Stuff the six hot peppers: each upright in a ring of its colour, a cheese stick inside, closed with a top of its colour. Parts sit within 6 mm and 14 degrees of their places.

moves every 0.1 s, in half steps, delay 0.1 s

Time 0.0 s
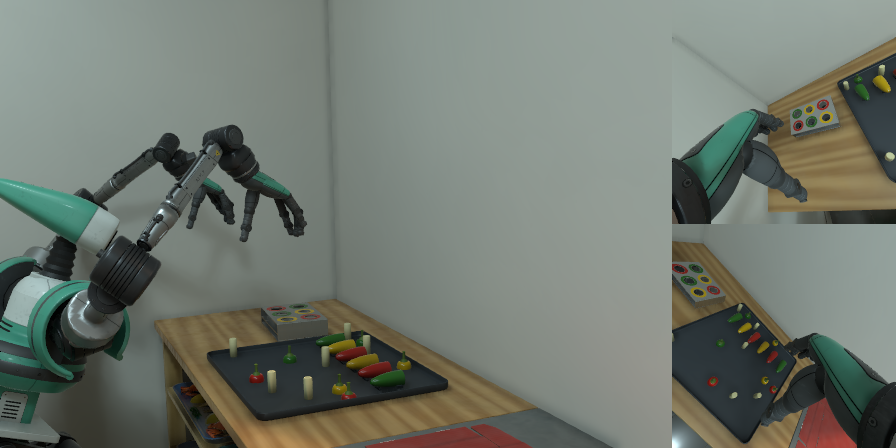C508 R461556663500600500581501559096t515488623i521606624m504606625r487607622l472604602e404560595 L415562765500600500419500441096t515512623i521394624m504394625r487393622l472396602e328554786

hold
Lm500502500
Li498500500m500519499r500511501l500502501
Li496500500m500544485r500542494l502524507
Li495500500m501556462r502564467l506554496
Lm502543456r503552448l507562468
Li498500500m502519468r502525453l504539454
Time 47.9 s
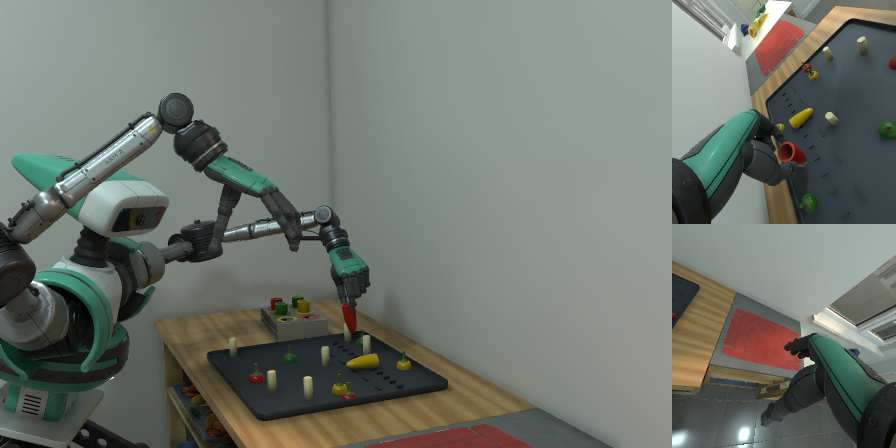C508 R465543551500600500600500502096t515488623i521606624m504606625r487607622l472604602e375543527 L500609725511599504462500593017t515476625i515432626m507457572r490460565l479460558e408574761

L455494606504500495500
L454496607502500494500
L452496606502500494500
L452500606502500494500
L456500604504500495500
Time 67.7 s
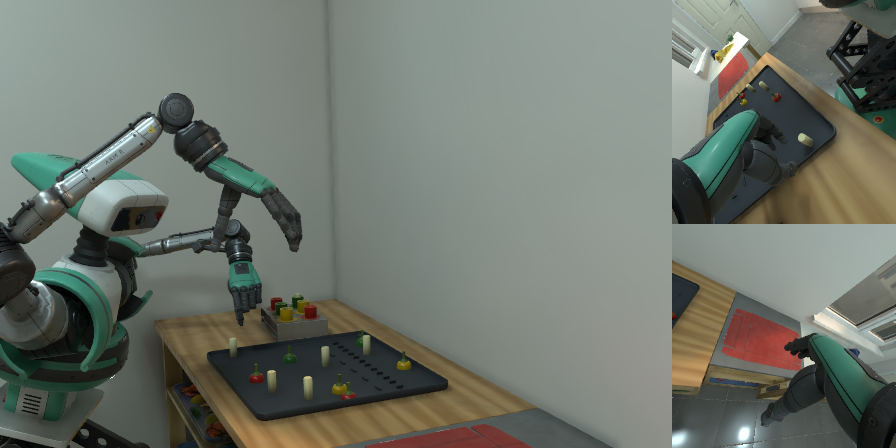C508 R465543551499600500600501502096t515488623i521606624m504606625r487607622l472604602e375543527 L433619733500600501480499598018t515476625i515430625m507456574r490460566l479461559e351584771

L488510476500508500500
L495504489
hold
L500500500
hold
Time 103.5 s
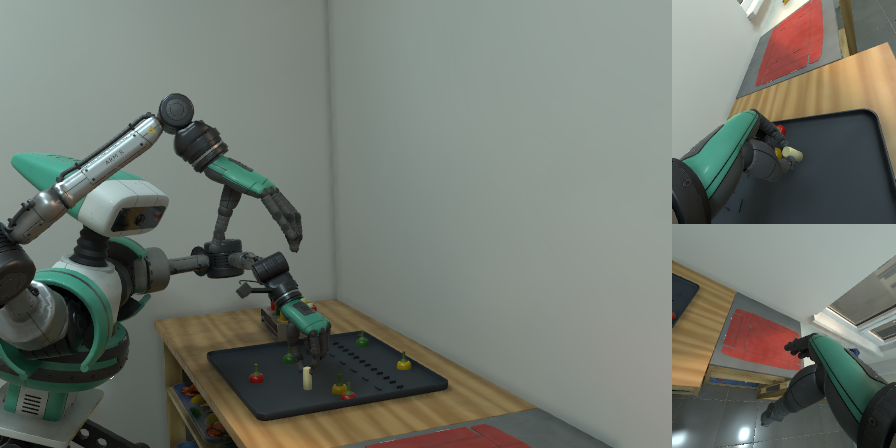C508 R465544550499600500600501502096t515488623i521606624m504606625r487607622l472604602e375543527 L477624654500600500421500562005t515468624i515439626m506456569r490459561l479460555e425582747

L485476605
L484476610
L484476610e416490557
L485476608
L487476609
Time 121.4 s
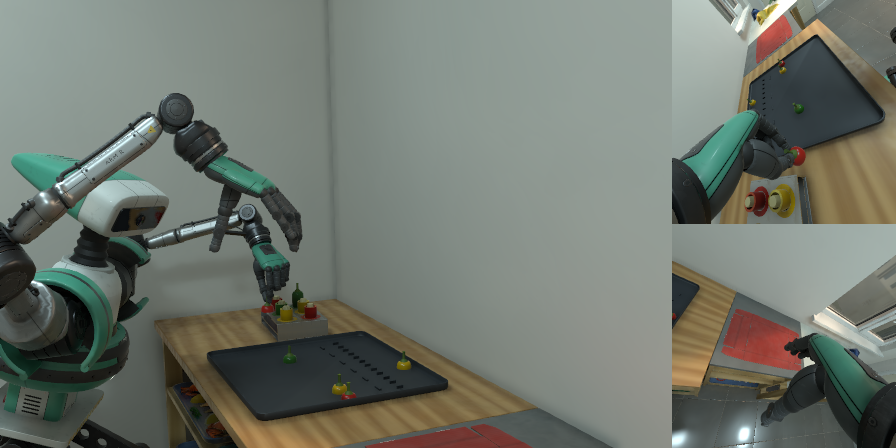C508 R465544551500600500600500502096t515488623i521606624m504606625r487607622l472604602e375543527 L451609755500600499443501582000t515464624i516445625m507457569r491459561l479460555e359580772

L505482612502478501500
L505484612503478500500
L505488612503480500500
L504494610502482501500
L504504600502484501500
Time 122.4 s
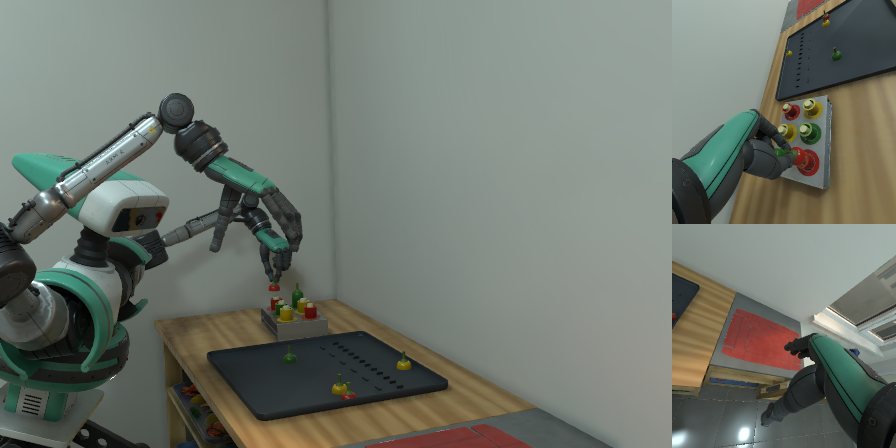C508 R465543551500600500600500502096t515488623i521606624m504606625r487607622l472604602e375543527 L452607802500600499422500562000t515464624i516445625m507457569r491459561l479460555e371580773

hold
L501498498503500500500
hold
hold
L502500501497500498500
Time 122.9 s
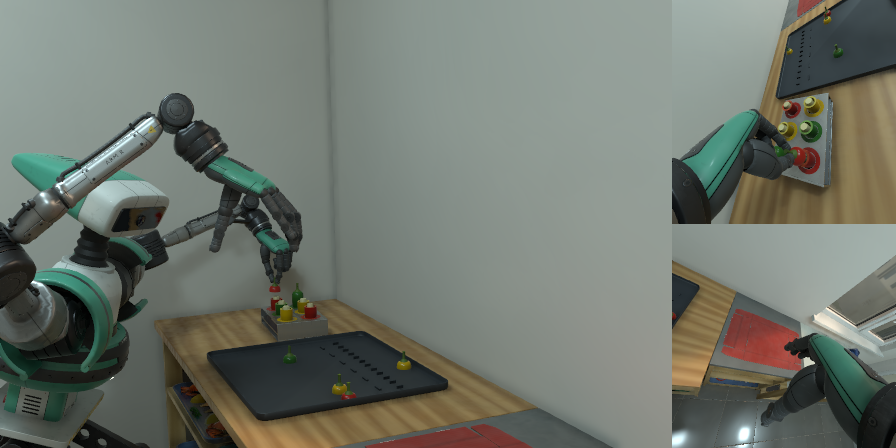C508 R465543551499600500600501502096t515488623i521606624m504606625r487607622l472604602e375543527 L452608803500600500421500562000t515464624i516445625m507457569r491459561l479460555e371580773

L504500501494500495500
L503510500t500497500i501504499r499500499
L501520498
L498522499
L500518500t500497499i500503499
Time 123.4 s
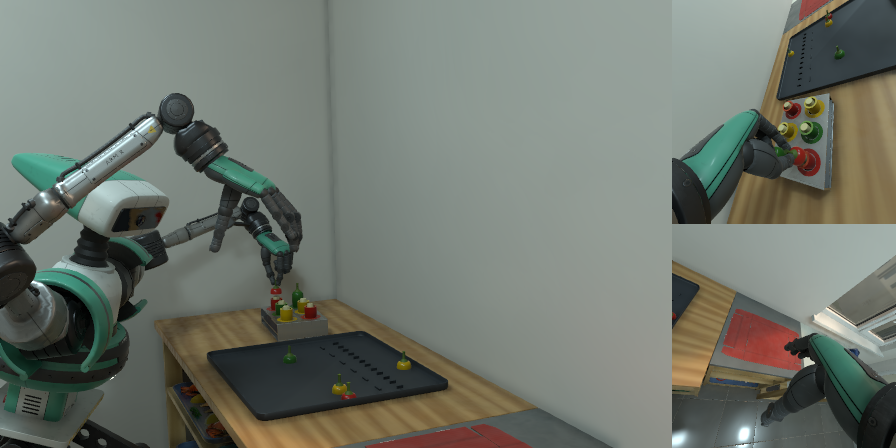C508 R465544551499600500600501502096t515488623i521606624m504606625r487607622l472604602e375543527 L453610802502600497421503562000t515464624i517445625m507457569r490459561l479460555e370580773

L500514500t500499500i500501500
L500508500t500501500i500499500
Li500499500
Lt500502500i500498500
Lt500503500i499497500
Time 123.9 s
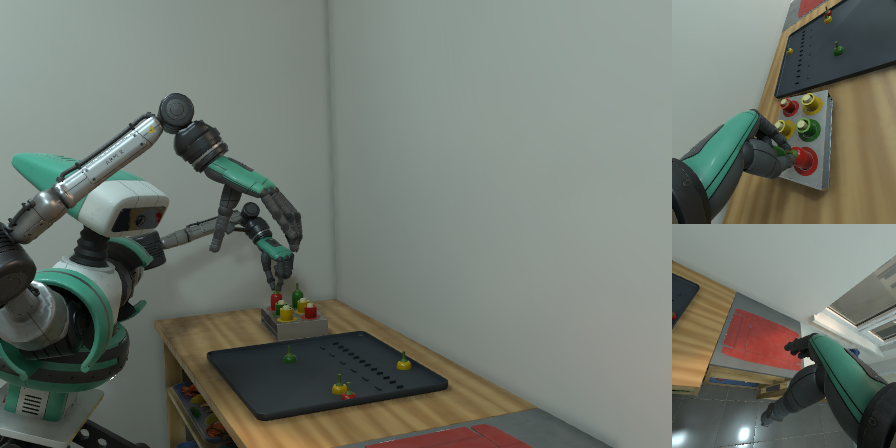C508 R465543551499600500600501502096t515488623i521606624m504606625r487607622l472604602e375543527 L453613802502600497421503562000t515465625i516444626m507457569r490459561l478460555e369580773

Lt500504500i499496500
Lt500502500i499495500m500500502r500500502l500500502
Lr500500503
Lm500500502r500499503
L500496500m500500502r500500502l500500502
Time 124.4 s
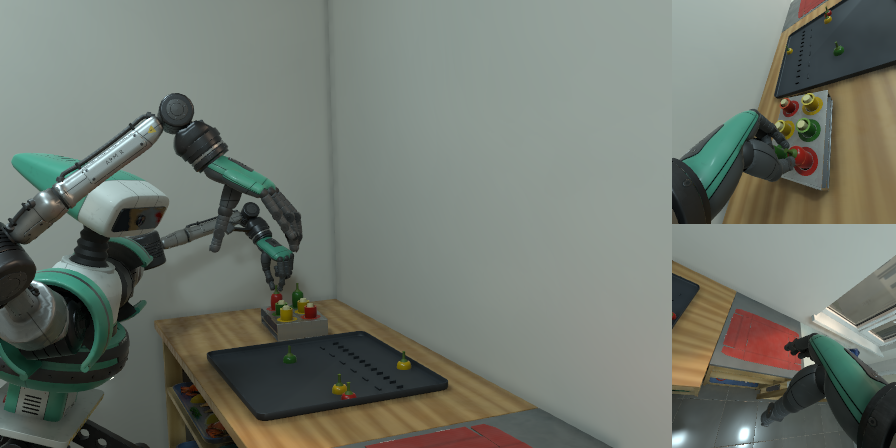C508 R465543551499600500600501502096t515488623i521606624m504606625r487607622l472604602e375543527 L453613802502600497421503562005t515469625i515439626m507457570r490459562l478460556e369580773

L500484500m500500502r500500502
L504470495t500501500i500498500m500500502
L518464476m500500502r500500502l501500501
L533468452
L550480428
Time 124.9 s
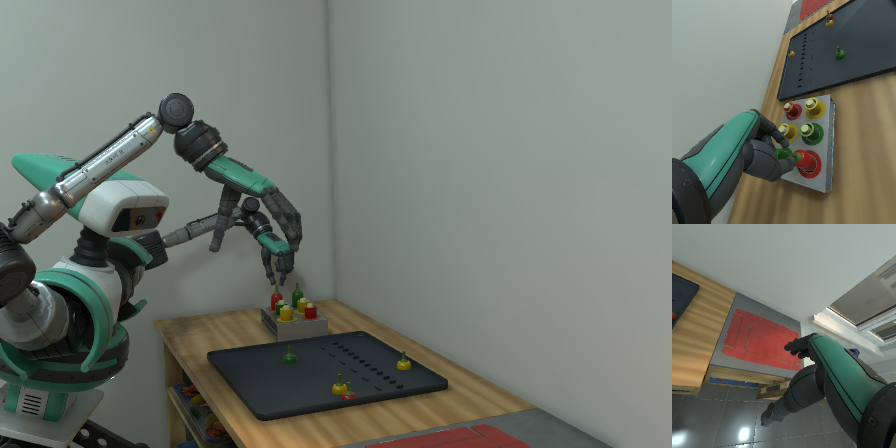C508 R465543551500600500600500502096t515488623i521606624m504606625r487607622l472604602e375543527 L454608801502600497421503562007t515469625i515438626m507457573r490459565l478460559e371580773

L560494415l500501501
L564504408
L564508408
L566510410
L566512410501500498500
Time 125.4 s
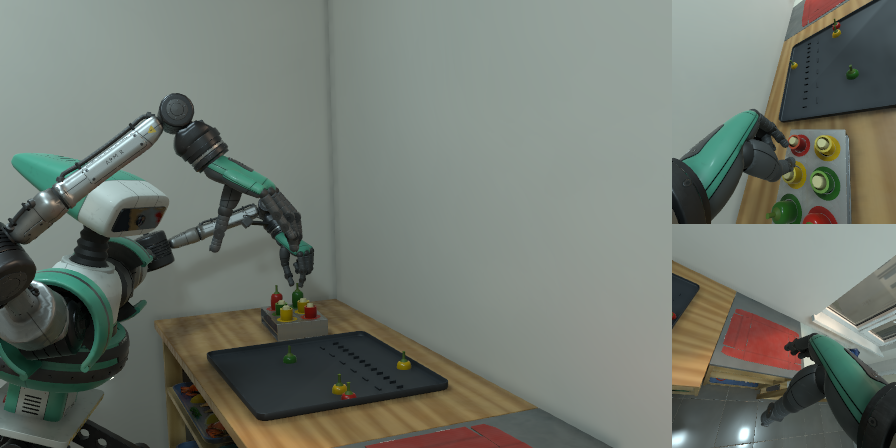C508 R465544551499600500600501502096t515488623i521606624m504606625r487607622l472604602e375543527 L469607780502600498421503562007t515469625i515437626m507457574r490459566l478461560e375581773

L564514408e544504495
L564516408e546500491
L564514408500500500500
L564516408
L563516410
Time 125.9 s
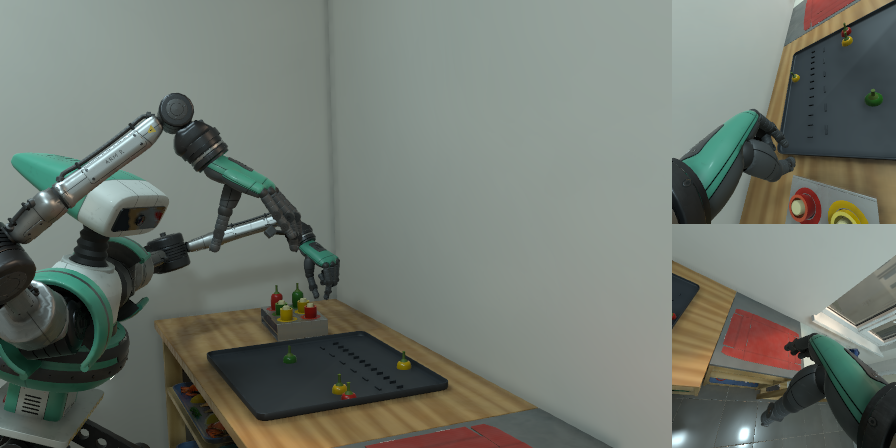C508 R465543551500600500600500502096t515488623i521606624m504606625r487607622l472604602e375543527 L486610757502600498422502562007t515469625i515437626m507457574r490459566l478461560e387582771

L565516411
L565516411503500500500
L563518410
L563518410e566500461
L563518410
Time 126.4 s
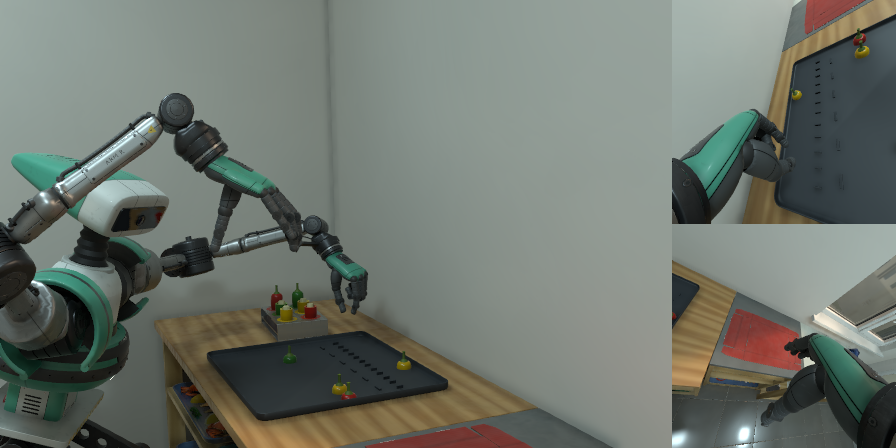C508 R465543551500600500600500502096t515488623i521606624m504606625r487607622l472604602e375543527 L503615734501600499422501562007t515469625i515437626m507457574r490459566l478461560e404585764

L563516410
L563518410
L564516408
L563516410
L557514418
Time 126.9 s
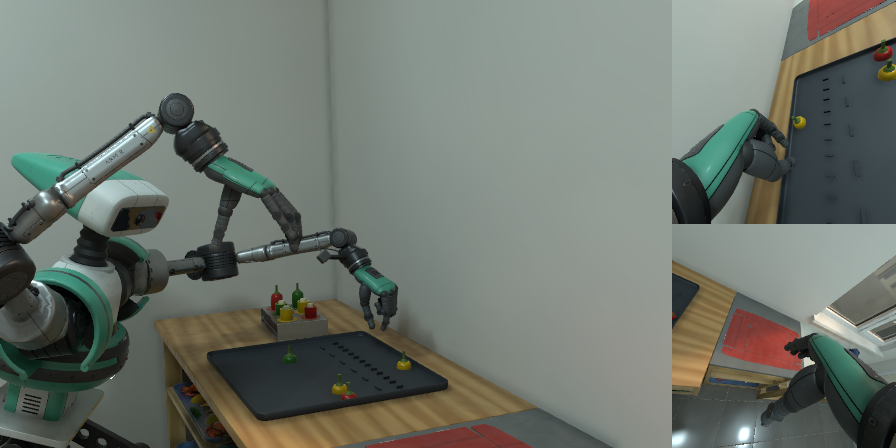C508 R465544551500600500600500502096t515488623i521606624m504606625r487607622l472604602e375543527 L519620711501600499422501562007t515469625i515437626m507457574r490459566l478461560e422585750

L550510432503500500500e547492433
L535506452e532490449
L522502469
L509500487
L502498497
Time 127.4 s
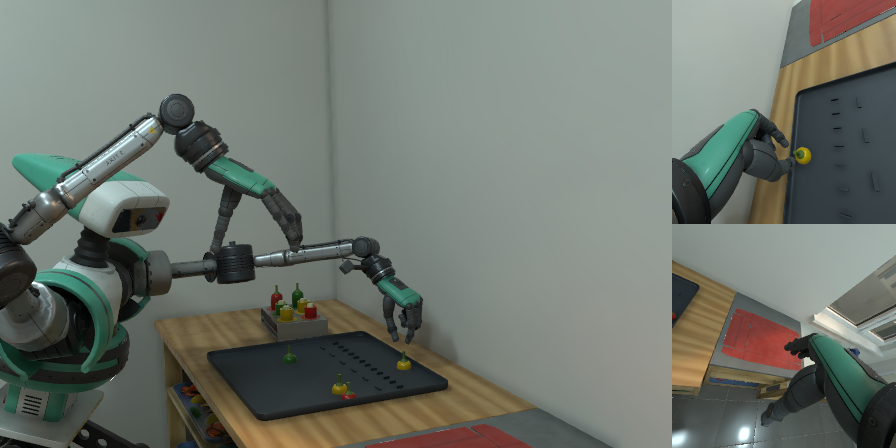C508 R465544551499600500600501502096t515488623i521606624m504606625r487607622l472604602e375544527 L531622696500600501422500562007t515469625i515437626m507457574r490459566l478461560e433584735

hold
hold
hold
L502512501
L502524501499498502500
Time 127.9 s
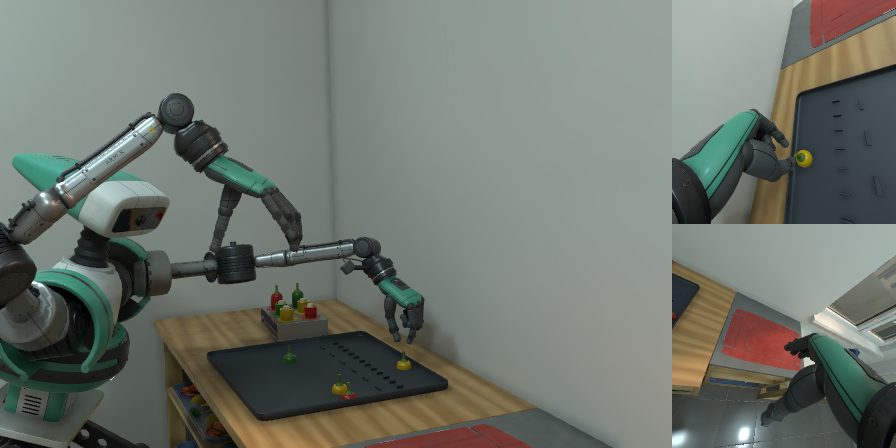C508 R465544551499600500600501502096t515488623i521606624m504606625r487607622l472604602e375543527 L531622695501600501422500562007t515469625i515437626m507457574r490459566l478461560e433584734

L502534501
L500536500t500497500i500503500
L499530502t500494500i500506500
L499518502
L500508500t500499500i500502500
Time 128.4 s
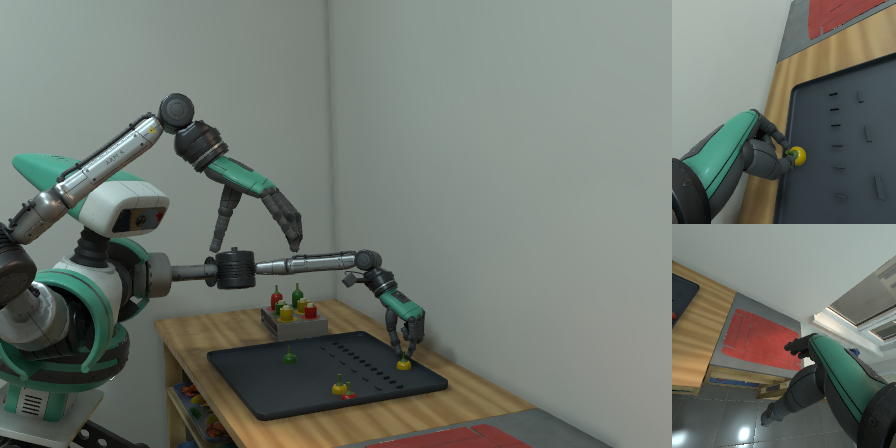C508 R465544551499600500600501502096t515488623i521606624m504606625r487607622l472604602e375544527 L531630696500600500421500562002t515466625i516441626m507457574r490459566l478461560e433588734

Lt501495498i501505498m500500499r500500498l501500498
L500500500t500498500i500502500m499500500r500501500l501500500
Lt501496499i501504499r500500499l501500499
Lt500497499m500500498r500500498l500499498
Lt500496499i501505499m500500497r500500497l500500498
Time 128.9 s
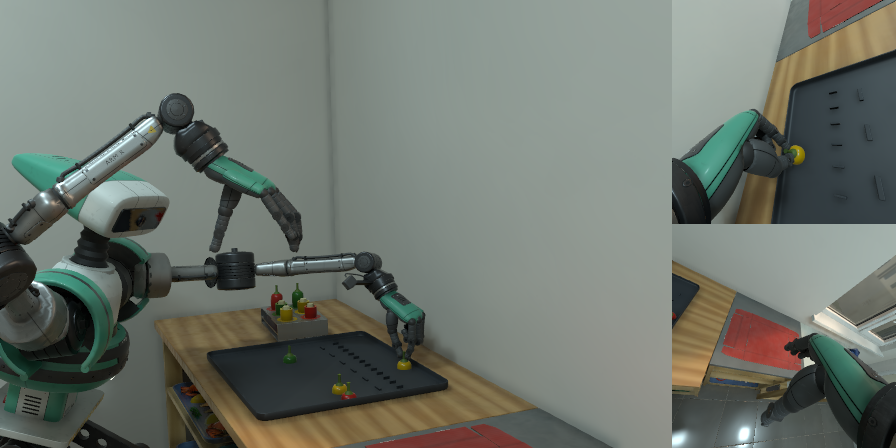C508 R465544551499600500600501502096t515488623i521606624m504606625r487607622l472604602e375543527 L531631696500600500421500562000t515463624i516444625m506457574r490460565l479461559e433588734

L499496502r500500497l500500498
L499484502m500500497r500499498l500499498
L494470508498498499500m500500497r500499498
L479466532498490499500
L461468563500480500500
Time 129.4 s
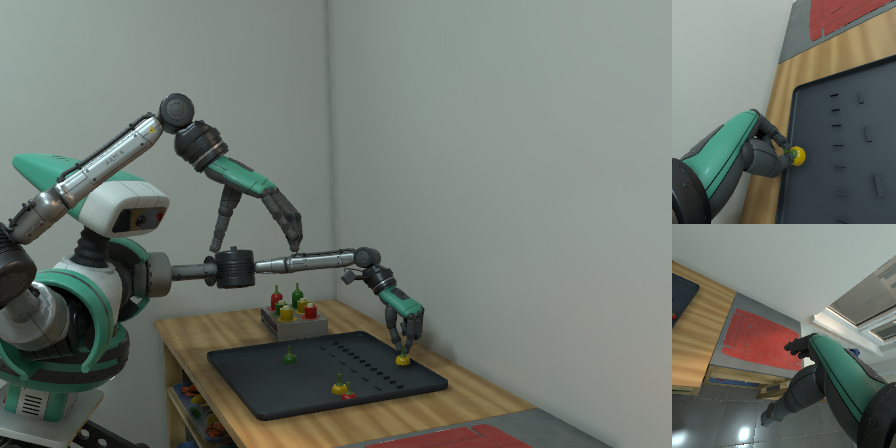C508 R465544551499600500600501502096t515488623i521606624m504606625r487607622l472604602e375543527 L531627697501600500421501561000t515463624i516445626m506456569r490459561l478460556e433587735

L449468587499470502500e441482584
L443466595499466502500
L442466596499464502500
L442468596502464501500
L442468596500462500500
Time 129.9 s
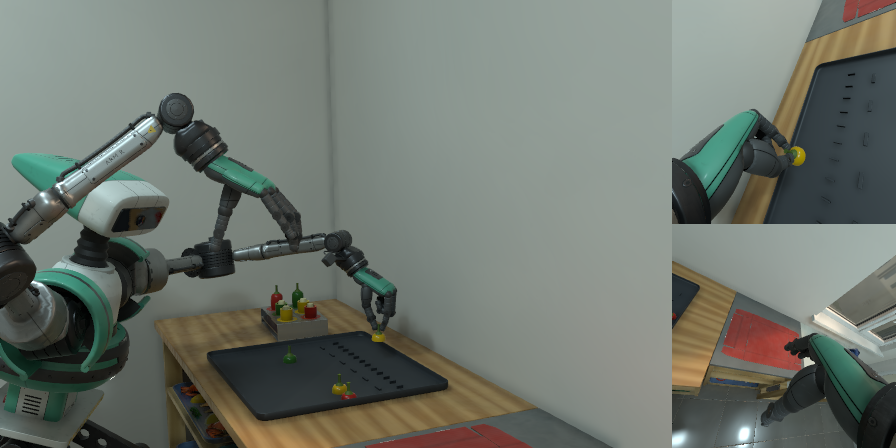C508 R465543551499600500600501502096t515488623i521606624m504606625r487607622l472604602e375543527 L517619719500600499407501537000t515463624i516445626m506456568r490459561l478460555e418584754

L441470598499460502500
L441472598499460502500
L441472598500460503500
L442472596502460501500e436486530
L442472596502460501500
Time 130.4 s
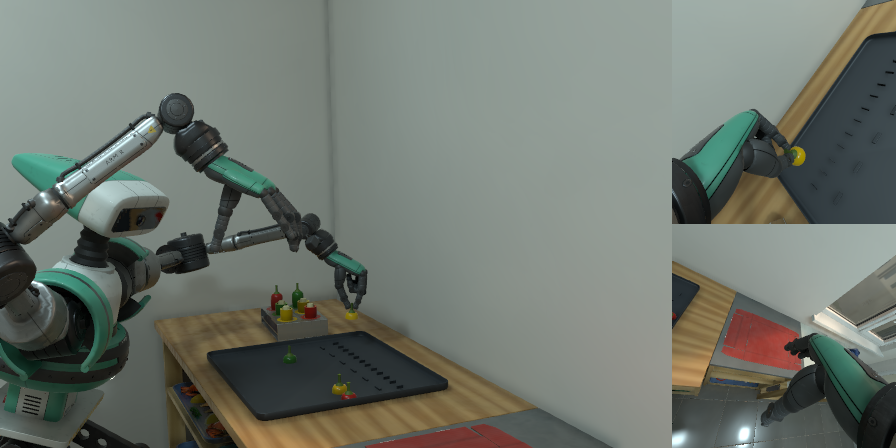C508 R465544551499600500600501502096t515488623i521606624m504606625r487607622l472604602e375543527 L502612743500600499400500502000t515463624i516445626m506456568r490459561l478460555e399582766

L441474598500460500500
L441478598499460502500t501496499
L440480600500460503500
L440480600500462503500
L440484600502464501500
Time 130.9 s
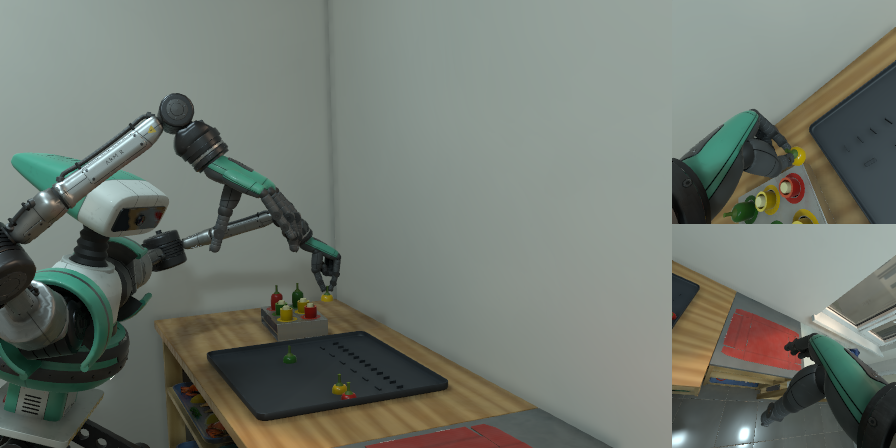C508 R465544551499600500600501502096t515488623i521606624m504606625r487607622l472604602e375543527 L487606768500600499405500467000t515463624i516445626m506456568r490459561l478460555e383580771

L441490598500464500500
L447500590500468500500
L456510574500474500500
L471516550502482501500
L483518530502490501500
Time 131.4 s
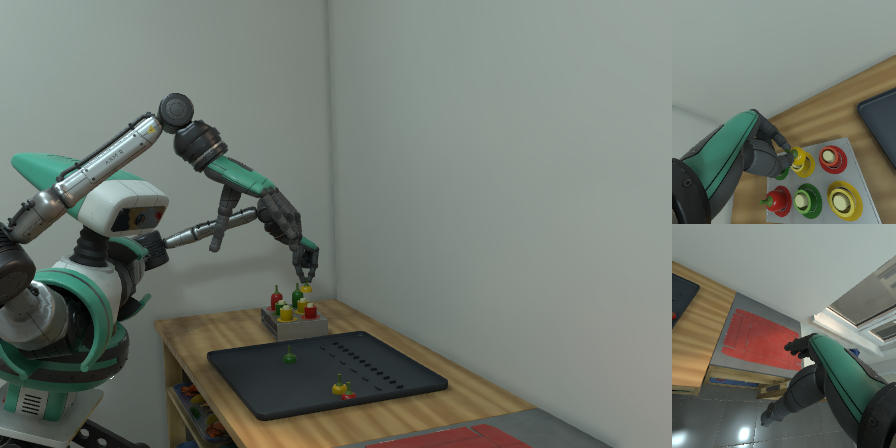C508 R465543551500600500600500502096t515488623i521606624m504606625r487607622l472604602e375543527 L473606790501600499418500443000t515463624i516445626m506456568r490459561l478460555e371581773

L493512512
hold
hold
L500500497
hold
hold
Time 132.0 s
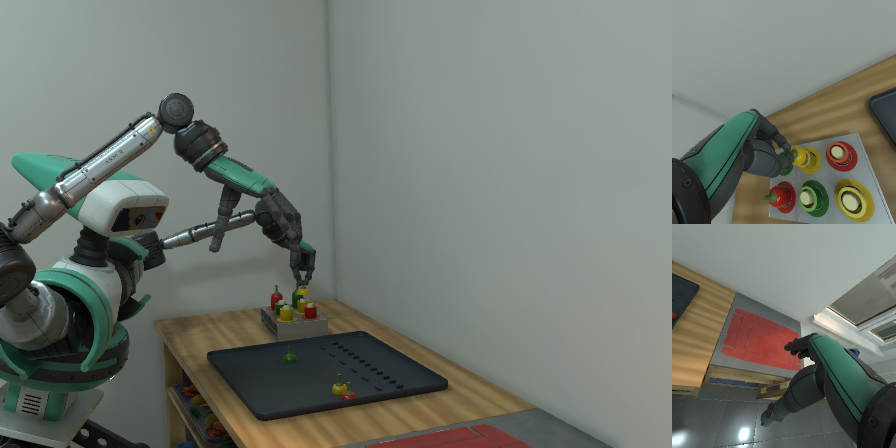C508 R465543551500600500600500502096t515488623i521606624m504606625r487607622l472604602e375543527 L472608793500600500419500441000t515463624i516445626m506456568r490459561l478460555e369581773

hold
L497508500501498491500
L493518500503498485500t502496499
L493522500502498487500
L496518499t501497499i500503499
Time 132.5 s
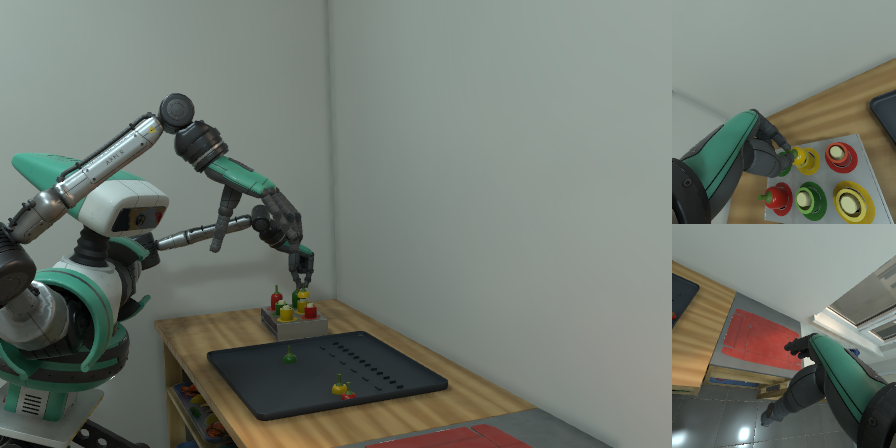C508 R465544551499600500600501502096t515488623i521606624m504606625r487607622l472604602e375543527 L471610793506600501420506440000t516463624i516445626m506456568r490459561l478460555e365581773

L500512500t500499500i500501500
L500508500t499500500i500499500
Lt499501500i500499500
Lt499502500i500498500
Lt500503500i500497500
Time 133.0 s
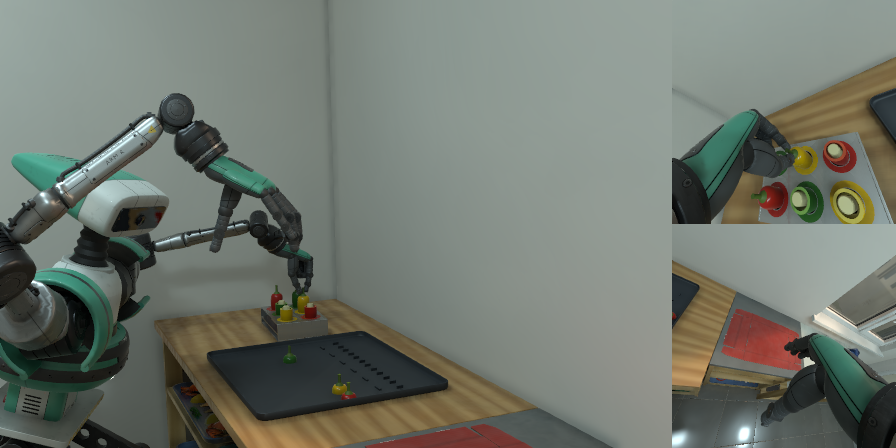C508 R465544551499600500600501502096t515488623i521606624m504606625r487607622l472604602e375543527 L471613793508600501420507440000t515464625i516443626m506456568r490459561l478460555e363581773

Lt500505500i499494500m500500501r500500501l500500501
Lt500503500i499495500m500500502r500500502l500500502
Lm500501503
L500496500m500501503r500500502l500500502
L500484500m500500502r500500502
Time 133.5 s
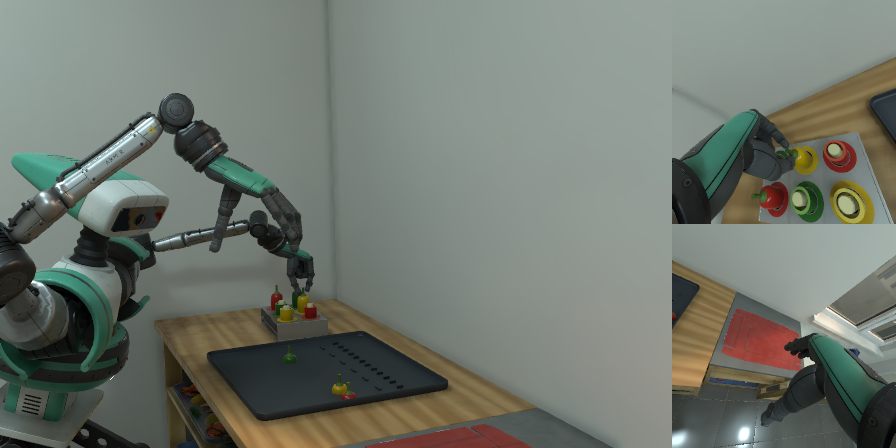C508 R465544551499600500600501502096t515488623i521606624m504606625r487607622l472604602e375543527 L471613793508600501420507440005t515468625i516438626m506457571r490459563l478460557e363581773

L499470494500502500500t500501500i500499500m500500502
L498464469502510501500m500499502r500500502l501501501
L496468440502520501500r500501501
L493484415502530501500t500501500r500501501e492506501
L490502401500536503500l500501501
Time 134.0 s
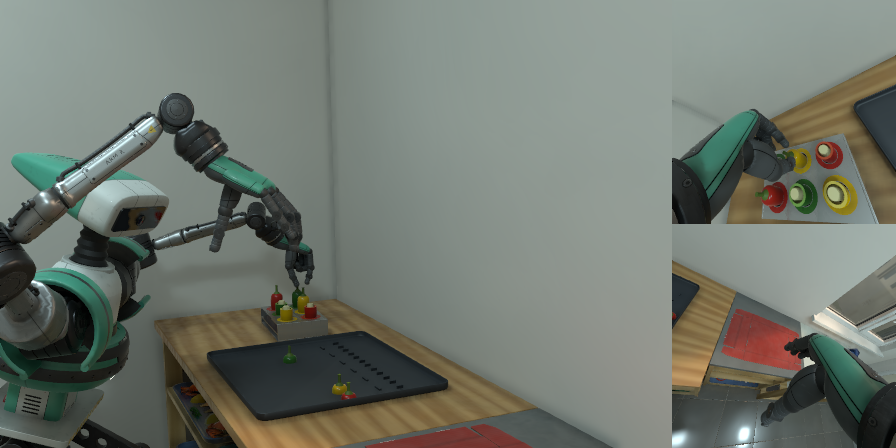C508 R465543551499600500600501502096t515488623i521606624m504606625r487607622l472604602e375543527 L471606785507600501415507447007t515469625i516437626m506456574r490459566l479461559e363581773

L491516397500540503500
L493522401500540503500
L494524404500540503500
L492524405499540504500
L491524407499540504500
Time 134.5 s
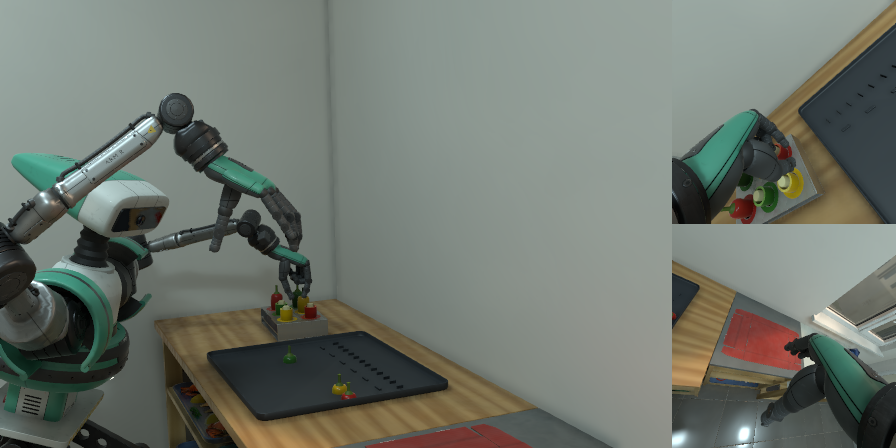C508 R465543551499600500600501502096t515488623i521606624m504606625r487607622l472604602e375543527 L469611759505600501402505479008t515470625i516437626m506456574r490460566l478461560e361581773

L491526407500540503500
L491528407500538503500
L492526405500538503500
L492528402500540503500
L492528402500540503500
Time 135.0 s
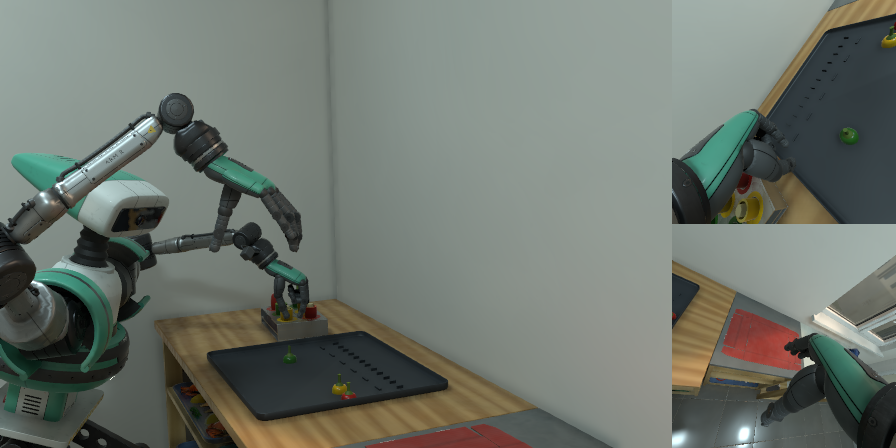C508 R465543551500600500600500502096t515488623i521606624m504606625r487607622l472604602e375543527 L467617735503600500401503514008t515470625i516437626m506456574r490460566l478461560e364581773

L493524408500534503500
L493520418500528503500
L495514439500520503500
L497508460499514502500
L499502482
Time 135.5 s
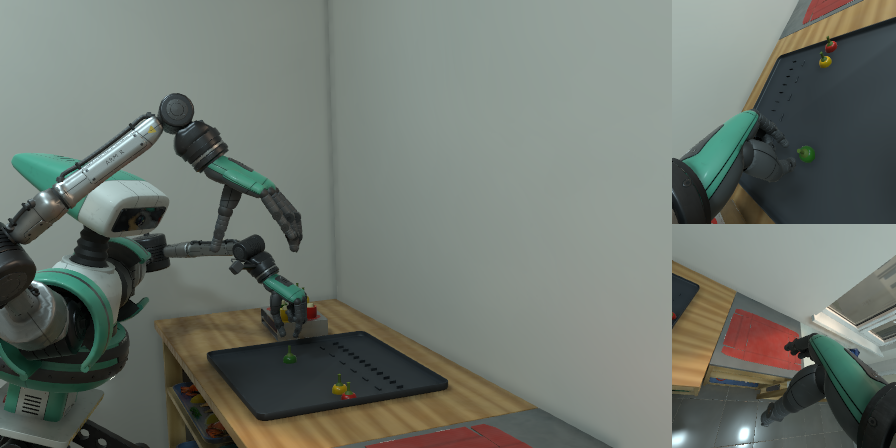C508 R465544551499600500600501502096t515488623i521606624m504606625r487607622l472604602e375543527 L465623715500600501408500538008t515470625i516437626m506456574r490460566l478461560e373582773

hold
hold
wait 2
L502512501
L502524501
L500532500
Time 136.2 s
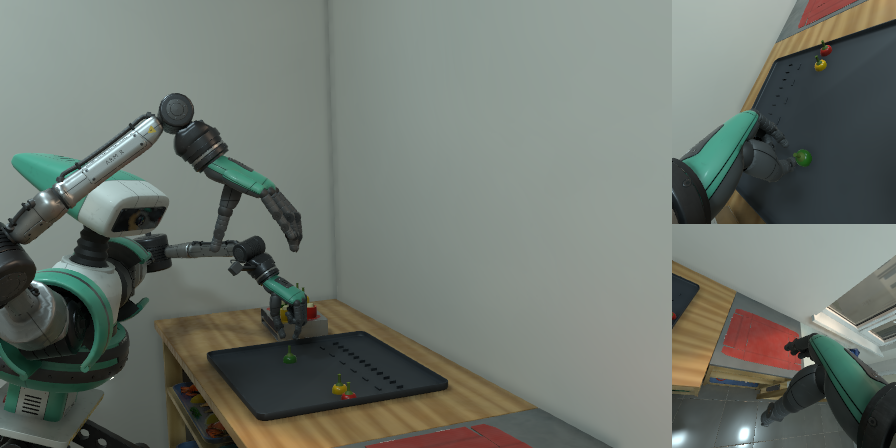C508 R465543551500600500600500502096t515488623i521606624m504606625r487607622l472604602e375543527 L465624714500600500408500540008t515470625i516437626m506456574r490460566l478461560e374582773

L500532500t500496500i500504500
L500526500t500494500i500506500
L500518500t500494500i500506500
Lt500498499i500504499
Lt500495498i501506498m500500498r500500498l501499498
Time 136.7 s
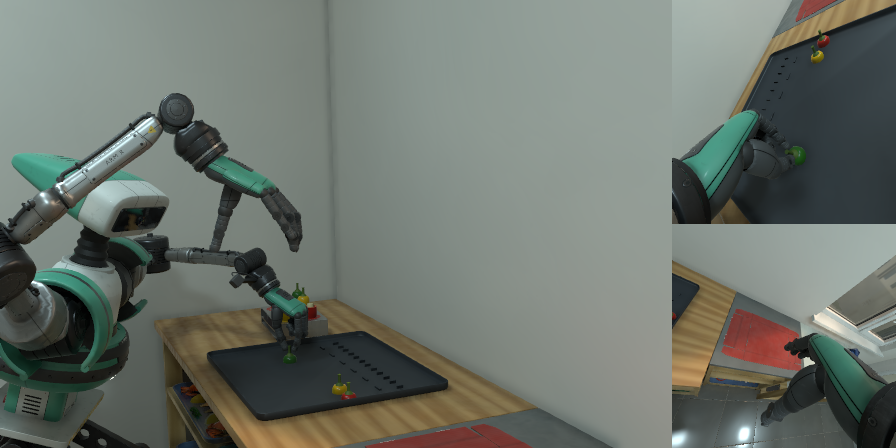C508 R465544551500600500600501502096t515488623i521606624m504606625r487607622l472604602e375543527 L466631714500600500408500540001t515465625i516442626m506456574r490460566l478461560e374583773

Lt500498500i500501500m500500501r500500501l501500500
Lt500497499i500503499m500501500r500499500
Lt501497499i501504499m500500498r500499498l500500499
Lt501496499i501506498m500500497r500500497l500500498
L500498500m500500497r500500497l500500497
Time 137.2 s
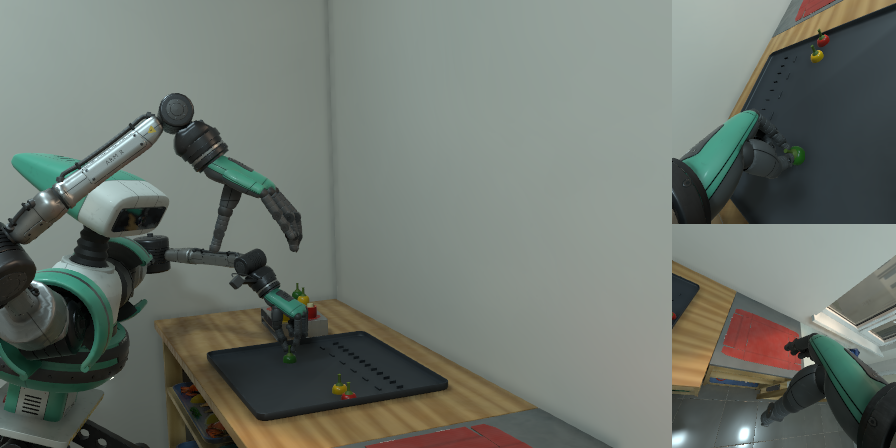C508 R465544551499600500600501502096t515488623i521606624m504606625r487607622l472604602e375543527 L466631714500600500408500540000t515464624i516444625m506457573r490459565l479461559e374583773

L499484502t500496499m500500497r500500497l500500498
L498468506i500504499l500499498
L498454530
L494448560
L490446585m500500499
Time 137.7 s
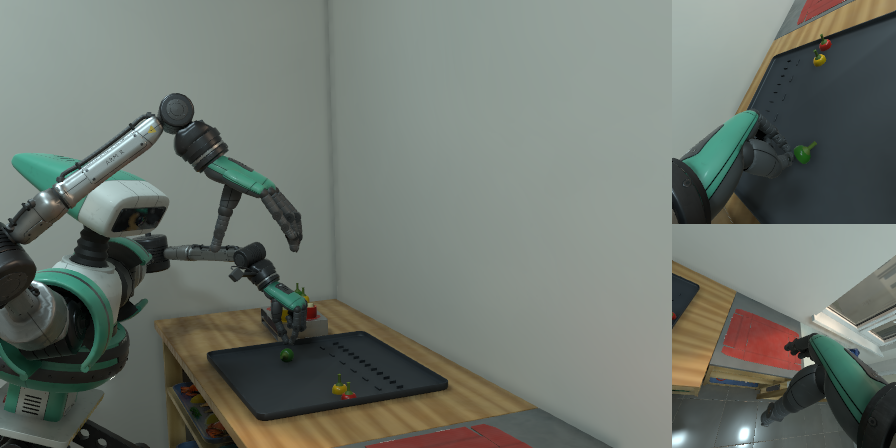C508 R465544551499600500600501502096t515488623i521606624m504606625r487607622l472604602e375543527 L465626716500600500408500540000t515461623i517448625m506456569r490459561l479460556e372582773

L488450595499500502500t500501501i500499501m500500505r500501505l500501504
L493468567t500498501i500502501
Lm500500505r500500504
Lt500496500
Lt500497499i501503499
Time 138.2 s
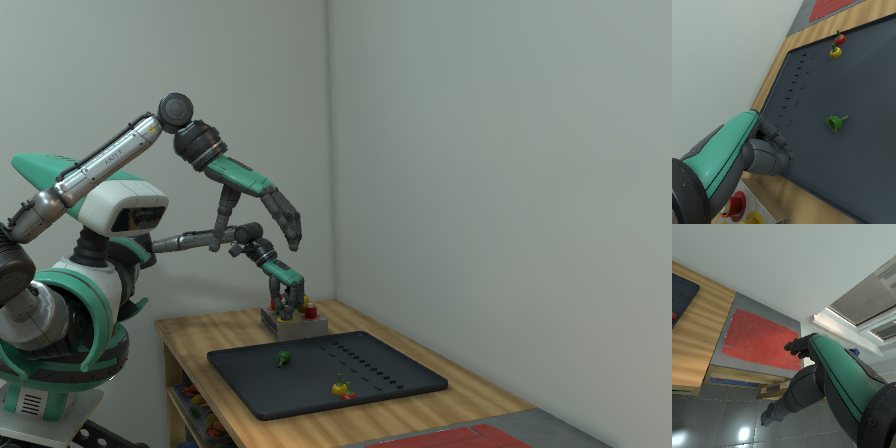C508 R464543551500600500600500502096t515488623i521606624m504606625r487607622l472604602e375543527 L463616733500600499408500540000t515461624i516448626m506457573r490460565l478461559e364580773

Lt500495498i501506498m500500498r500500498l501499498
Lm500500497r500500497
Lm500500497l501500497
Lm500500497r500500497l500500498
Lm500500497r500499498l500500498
